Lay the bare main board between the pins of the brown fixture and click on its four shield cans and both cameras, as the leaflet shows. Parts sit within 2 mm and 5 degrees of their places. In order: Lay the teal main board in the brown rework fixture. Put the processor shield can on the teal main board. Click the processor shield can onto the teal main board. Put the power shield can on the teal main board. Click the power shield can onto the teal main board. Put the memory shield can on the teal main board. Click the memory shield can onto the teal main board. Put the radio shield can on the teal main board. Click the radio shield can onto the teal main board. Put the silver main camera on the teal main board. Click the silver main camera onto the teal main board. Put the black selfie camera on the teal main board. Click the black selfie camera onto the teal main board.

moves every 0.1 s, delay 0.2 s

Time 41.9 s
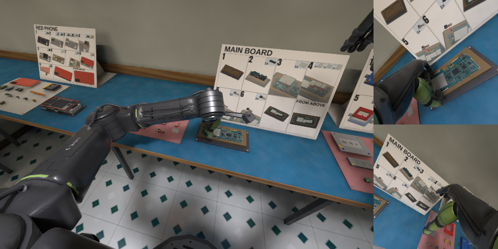C544 R597532336500600499527501596096t515488623i521606624m504606625r487607622l472604602e618529259 L526607349497600501469500405028t516483607i516423608m506457574r490459566l478460559e445575326 E516544

L501499499500504498500t501498500i500502500
L503499498499508497500t500497499i500502499
L501501498t500499500i500502500
L499502499500502499500t500498500i500502500
L499503499t500501500i500500501
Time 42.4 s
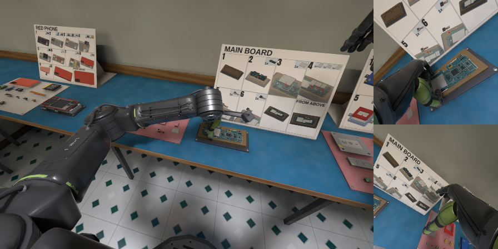C544 R597532336500600499527501596096t515488623i521606624m504606625r487607622l472604602e618529259 L527606349499600500464500407025t516481606i516425607m506457574r490459566l479461559e443575326 E516544

L499502500
L499502500t500501500
hold
hold
hold
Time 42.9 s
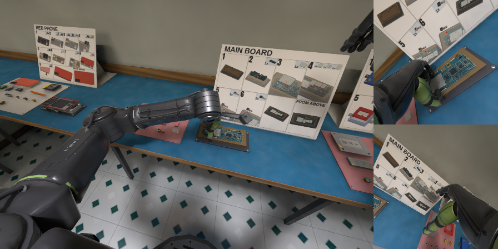C544 R597532336500600499527501596096t515488623i521606624m504606625r487607622l472604602e618529259 L528608349500600500462500407025t516481606i516425608m506457574r490459566l479461559e442576326 E516544

hold
Lt501495500i501505500
hold
Li501505500
Lt500503500i501505500
Lt500502500i500502499
Lt500498499i500503498m500500497r500500497l500500498
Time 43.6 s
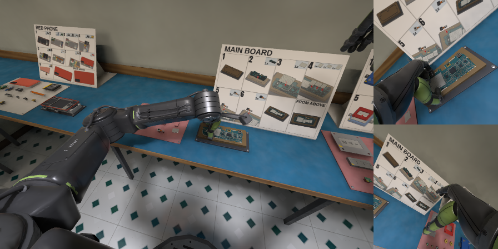C544 R597532336500600499527501596096t515488623i521606624m504606625r487607622l472604602e618529259 L528608349500600500462500407020t517478607i517429608m506457574r490459566l479461559e442576326 E516544

hold
Lt500496499i500505499m500500497r500500497l501500497
L500499499500499500500m500500497r500500497
L499499499500497500500i501506498m500500497l501499498
L499499499500496500500m500500497r500500497l500500498
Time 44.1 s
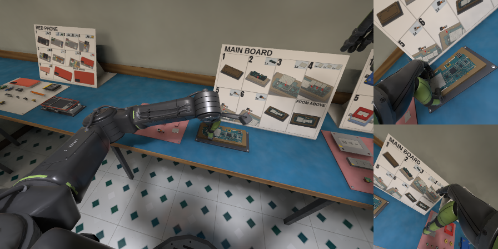C544 R597532336500600499527501596096t515488623i521606624m504606625r487607622l472604602e618529259 L528608349500600500462500407020t517478607i517430608m506457571r490459563l479461557e442576326 E516544

L499499499500495499500
L499500499500496499500m500500497r499499497l500499498
L499499499500498500500
hold
Lm500499499r500499499l500499499
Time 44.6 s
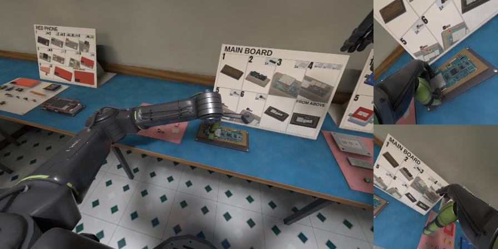C544 R597532336500600499527501596096t515488623i521606624m504606625r487607622l472604602e618529259 L528608349500600500469500405020t517478607i517431608m506456566r490459559l479461554e444577326 E516544

hold
hold
Lt500498499i501503499
Lt499500500i500501500m500501500
Lt500502500i500498500
Lt499505500i499495500
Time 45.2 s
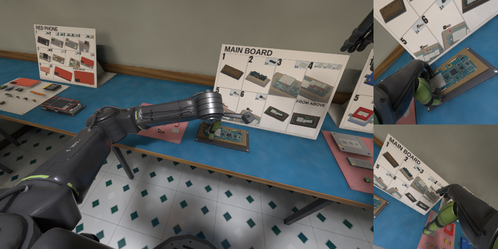C544 R597532336500600499527501596096t515488623i521606624m504606625r487607622l472604602e618529259 L528608349500600500469500405020t517478607i517431608m506456564r490458557l478459552e444577326 E516544

Lt499505500i499493500m500500503r500500502l500500502
Li499495499m500500506r500502503
Lt500500499m500500506r500503504l501502503
Lm500500506r500502504l500501503
Lr500500502l500500503
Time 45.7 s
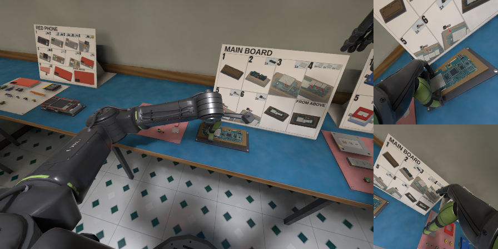C544 R597532336500600499527501596096t515488623i521606624m504606625r487607622l472604602e618529259 L528608349500600500469500405028t516483607i516424608m506457567r490459559l478459554e444577326 E516544

Lr500500502l500500503
L499498500m500500501r500500502
L499496499r500500502
L499495499e500495501
L499495499r500499501l501501501e501495501
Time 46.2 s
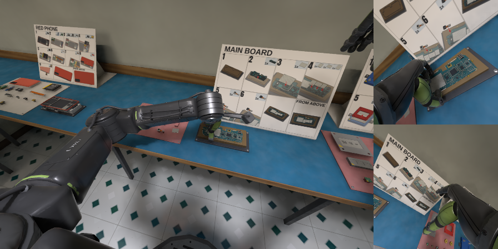C544 R597532336500600499527501596096t515488623i521606624m504606625r487607622l472604602e618529259 L528608349500600500469500405028t516482606i516423607m506457573r490461564l478460558e444576326 E516544

L499496500r500499501e501497501
hold
L499498499
L499498499
hold
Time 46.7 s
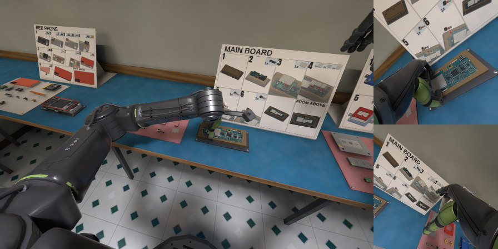C544 R597532336500600499527501596096t515488623i521606624m504606625r487607622l472604602e618529259 L527606349500600500469500405027t516482606i516423607m506457574r490460566l479461560e444575326 E516544

hold
L497499493501498500500
L495500486501497500500
L495502483500497500500
L495503485
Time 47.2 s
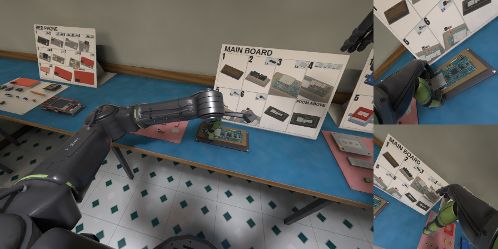C544 R597532336500600499527501596096t515488623i521606624m504606625r487607622l472604602e618529259 L527606347500600501471501404027t516482606i516423607m506457574r490460566l479461560e444575326 E516544

L497503491500499500500
L498503497
L499503499
L499504499
L499505499
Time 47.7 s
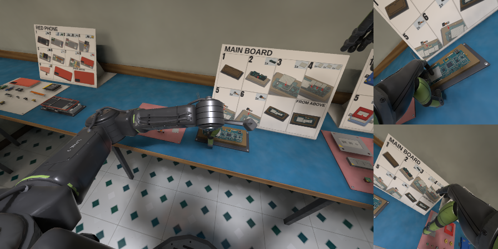C544 R597532336500600499527501596096t515488623i521606624m504606625r487607622l472604602e618529259 L525608342500600501474501404027t516482606i516423607m506457574r490460566l479461560e444577325 E516544

L499505499
L499505499i500500502
hold
hold
L499501498i500500503
L499498498
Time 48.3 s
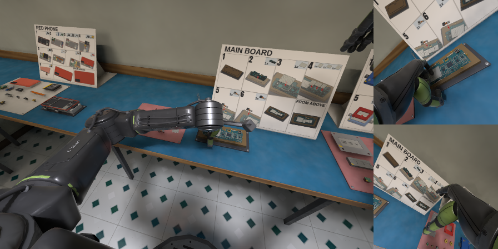C544 R597532336500600499527501596096t515488623i521606624m504606625r487607622l472604602e618529259 L526609342501600502474502404027t516482606i516424606m506457574r490460566l479461560e443578325 E516544

L499496499i499500503
L499493499
L496490500
L492487501i500500499
L483487504i500500498
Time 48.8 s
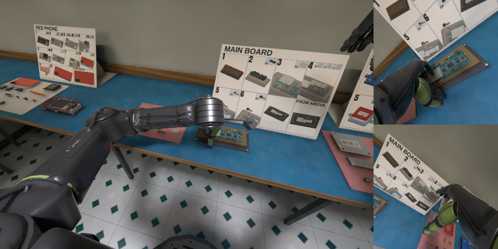C544 R597532336500600499527501596096t515488623i521606624m504606625r487607622l472604602e618529259 L525606342500600501473501404027t516482606i516424609m506457574r490460566l479461560e444577326 E516544

L475488506e476492499
L465490509e466492496
L459492510e459495492
L456495511e456498488
L457498511e458496486
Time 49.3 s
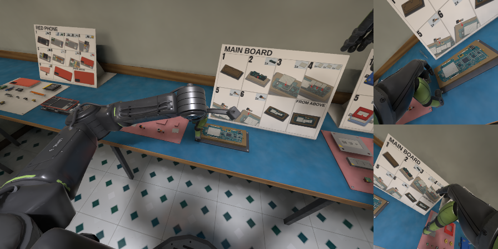C544 R597532336500600499527501596096t515488623i521606624m504606625r487607622l472604602e618529259 L512601346500600501474501404027t516482606i516424608m506457574r490460566l479461560e433573325 E516544

L462500510
L470501507
L478503505
L484504504
L491503502
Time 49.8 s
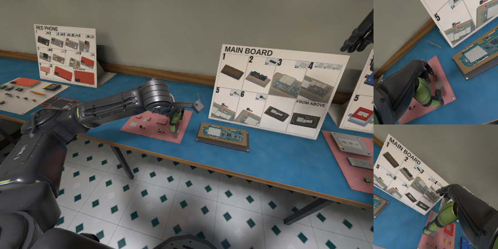C544 R597532336500600499527501596096t515488623i521606624m504606625r487607622l472604602e619529259 L492601351500600500474500404027t516482606i516424608m506457574r490460566l479461560e413572318 E516544

L497502500
hold
hold
hold
hold
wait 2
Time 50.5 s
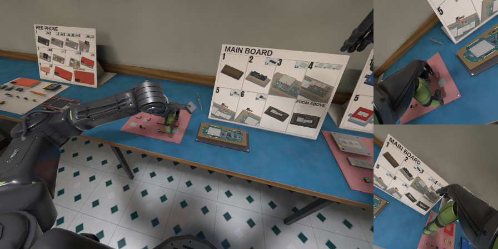C544 R597532336500600499527501596096t515488623i521606624m504606625r487607622l472604602e619529259 L489602352500600500474500404027t516482606i516424608m506457574r490460566l479461560e408572315 E516544

hold
Lt504498501i500497502m500500501
Lt526485504i500481507m499501515r500501507l500500501
Lt546465497i502461506m498472545r498493532l499500514
Lt546447483i508446491m498419544r494453553l492479540
Lt523440470i509459485m499400512r490409531l482436536
Lt495448470i508479487m500428484r493412499l482423510
Lt486468479i504493493r500450482l488446488
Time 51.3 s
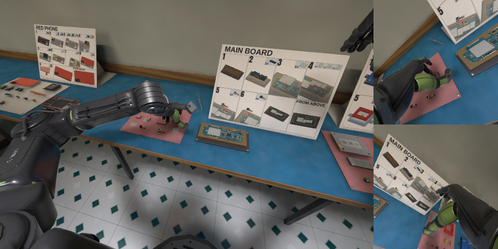C544 R597532336500600499527501596096t515488623i521606624m504606625r487607622l472604602e619529259 L489602352500600500474500404038t570439599i521372609m504401628r484433616l476451593e408572315 E516544

Lt492489492i500501501m500494495r502485489l497482489
Lt497505505i494522518m500520512r502505504
L500499499t493521514i491554528m500568515r503544517l503520511
Lt482534514i493578520m501594481r506586497l512560506
Lt470542502i498569504m502572454r506583458l517572478
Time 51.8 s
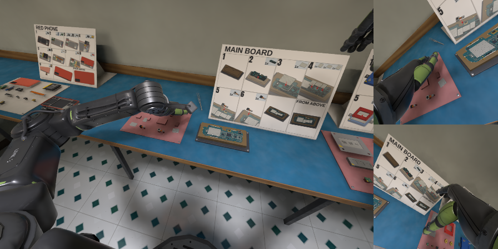C544 R597532336500600499527501596096t515488623i521606624m504606625r487607622l472604602e619529259 L489602352500600500474500404016t560402578i522374613m504368618r483368609l459385592e408572315 E516544

Lt471536496i501539496m501530455r504545447l512548459
Lt480523494i500509498m501506479l508515466
Lt492509497i500502500
Lt497503497r500500497l501500495
L500501500t498502497i500503499
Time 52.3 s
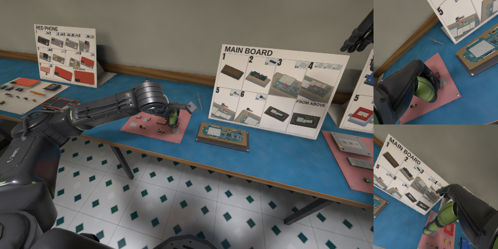C544 R597532336500600499527501596096t515488623i521606624m504606625r487607622l472604602e619529259 L489602352500600500474500404000t523453583i517450625m506456575r490460568l477461563e408572315 E516544

L500506499500501500500
L499509499t499501499
L499510499
L500509499
L500505499
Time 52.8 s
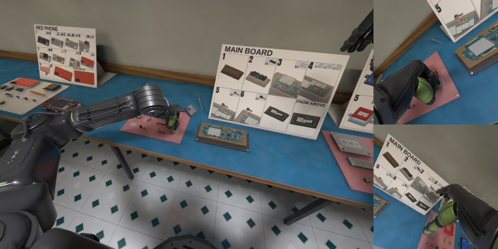C544 R597532336500600499527501596096t515488623i521606624m504606625r487607622l472604602e619529259 L489605352500600500473500404000t521456580i517453624m506457574r490460566l478461560e408573315 E516544

L500502499
L499501499i500502500
L498501499
L495501500i500499500
L492500500
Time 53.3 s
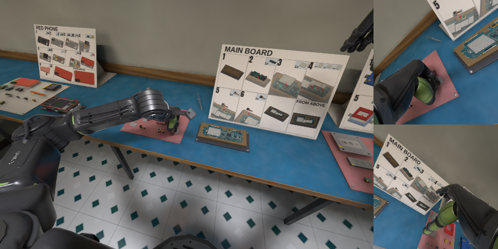C544 R597532336500600499527501596096t515488623i521606624m504606625r487607622l472604602e619529259 L489608352500600500473500404000t521456580i517454624m506457574r490460566l478461560e408574314 E516544

L489500500i500498501
L488500500i499497501
L490500500
L493500500i499496501
hold
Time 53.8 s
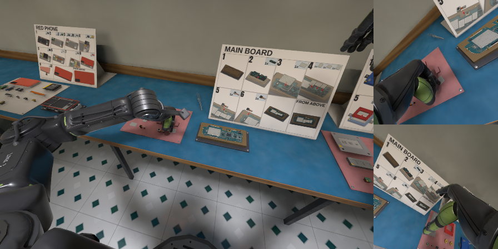C544 R597532336500600499527501596096t515488623i521606624m504606625r487607622l472604602e619529259 L485608352500600500473500404000t521456580i518454624m506457574r490460566l478461560e404574312 E516544

L499495500
L499487499
L500483499
L500488499i500498501
L500494499
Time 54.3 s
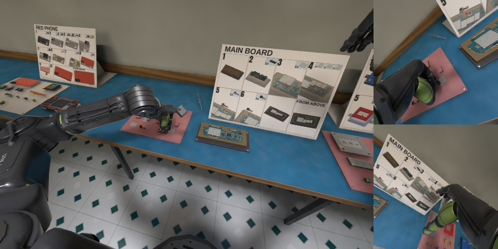C544 R597532336500600499527501596096t515488623i521606624m504606625r487607622l472604602e619529259 L483605352500600500473500404000t521456580i517454624m506457574r490460566l478461560e403572311 E516544

hold
hold
hold
L495496503
L488494506
L480494510
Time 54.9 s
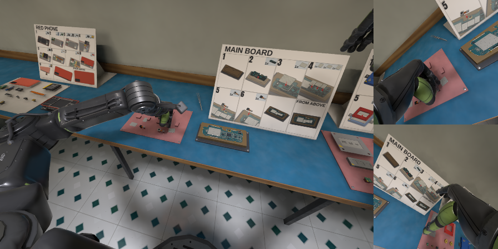C544 R597532336500600499527501596096t515488623i521606624m504606625r487607622l472604602e619529259 L483603352500600500473500404000t521456580i518452625m506457574r490460566l478461560e403571312 E516544

L473495514
L465497519
L460499522
L463500520e482491483
L470501516
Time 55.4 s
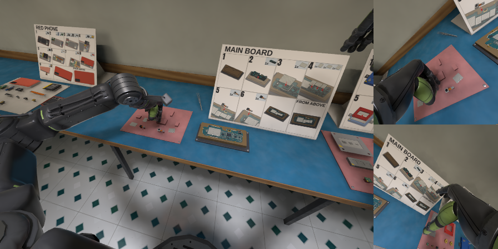C544 R597532336500600499527501596096t515488623i521606624m504606625r487607622l472604602e619529259 L471601360500600500473500404000t521456580i518452625m506457574r490460566l478461560e395569306 E516544

L478502511
L485504507
L492503504
L497501501
L499500500
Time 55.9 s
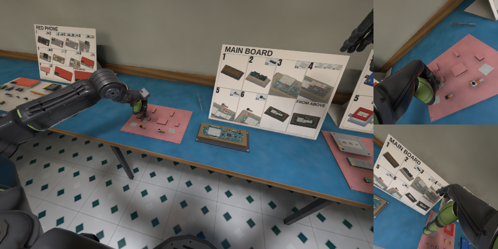C544 R597532336500600499527501596096t515488623i521606624m504606625r487607622l472604602e619529259 L456602368500600500473500404000t521456580i518452625m506457574r490460566l478461560e389566299 E516544

hold
hold
hold
L500503498
L500507497
L500509498
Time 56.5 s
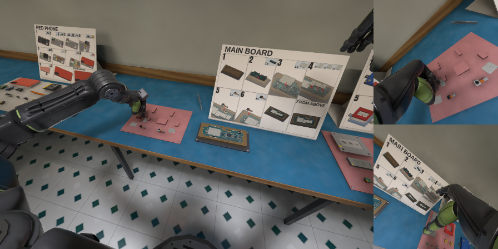C544 R597532336500600499527501596096t515488623i521606624m504606625r487607622l472604602e619529259 L455603369500600500473500404000t521456580i518452625m506457574r490460566l478461560e388566298 E516544

L500509499
L500506499
L500503499
hold
L500501500
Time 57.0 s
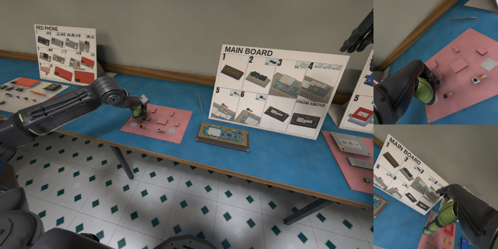C544 R597532336500600499527501596096t515488623i521606624m504606625r487607622l472604602e619529259 L455608368500600500473500404000t521456580i518452625m506457574r490460566l478461560e388567298 E516544

L500501502
L500501505i499499500
L499500510
L499500513i499497501
L499500511i499496502
